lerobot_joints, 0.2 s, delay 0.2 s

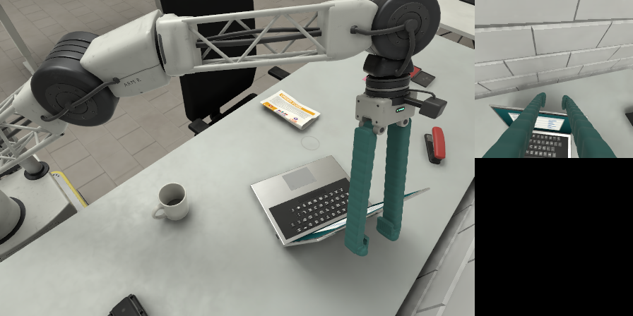R joints -45 50 31 -26 87 64, 999 688 977, 43 -18 -88, -35 -94 2, 60. Torso joints 185. Camera 943 306 1535, -41 45 -79, 70 71 4
{"j1.pos": -45.1, "j2.pos": 50.4, "j3.pos": 31.5, "j4.pos": -25.8, "j5.pos": 87.0, "j6.pos": 64.3, "grip.pos": 31, "t1.pos": 184.8}

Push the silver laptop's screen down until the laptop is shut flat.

{"j1.pos": -47.9, "j2.pos": 45.8, "j3.pos": 40.9, "j4.pos": -26.2, "j5.pos": 83.2, "j6.pos": 68.9, "grip.pos": 31, "t1.pos": 184.7}
